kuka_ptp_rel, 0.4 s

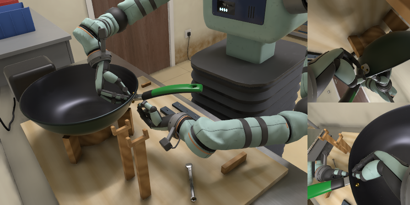R joints 55 40 -42 90 107 -75 93, 507 -32 1018, -42 78 -46, 82 10 -57, 0, tips 13 35 104, 18 41 105, 3 40 105. L joints 31 21 -26 82 131 -68 133, 490 -7 997, 19 -82 54, 16 56 81, 0, tips 14 -29 91, 16 -45 92, 6 -37 57. Torso joints 301. Base. Camera 831 484 1397, -52 -65 -56, -75 66 -7

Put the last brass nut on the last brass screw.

R: PTP_REL {A1 1.23, A2 0.25, A3 -1.18, A4 -0.16, A5 0.26, A6 -1.12, A7 3.00}
R: GRIP(0.1)
L: PTP_REL {A1 1.50, A2 -0.61, A3 -0.20, A4 -1.36, A5 -0.08, A6 0.22, A7 0.15}
